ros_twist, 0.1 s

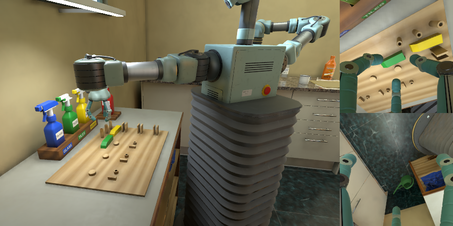R 306 -388 312, 0 0 -100, 0 100 0, 142, tips 0 -82 147, 71 41 147, -71 41 147. L 317 538 129, 0 1 -100, 85 -52 -1, 54, tips 0 35 146, 30 -17 147, -30 -18 146. Base. Camera -602 640 494, 83 -42 -36, -44 -90 2

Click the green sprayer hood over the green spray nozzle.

right_twist: {linear: {x: 0.000, y: 0.000, z: 0.000}, angular: {x: 0.00, y: 0.00, z: 0.00}}
right_gripper: {position: 0.142}
right_thumb: {thumb_x: 0.000, thumb_y: 0.000, thumb_z: 0.000}
right_index: {index_x: 0.000, index_y: 0.000, index_z: 0.000}
right_middle: {middle_x: 0.000, middle_y: 0.000, middle_z: 0.000}
left_twist: {linear: {x: -0.115, y: -0.031, z: -0.122}, angular: {x: -0.02, y: -0.02, z: -1.30}}
left_gripper: {position: 0.054}
left_thumb: {thumb_x: 0.000, thumb_y: 0.000, thumb_z: 0.000}
left_index: {index_x: 0.000, index_y: 0.000, index_z: 0.000}
left_middle: {middle_x: 0.000, middle_y: 0.000, middle_z: 0.000}
cmd_vel: {linear: {x: 0.000, y: 0.000}, angular: {z: 0.00}}
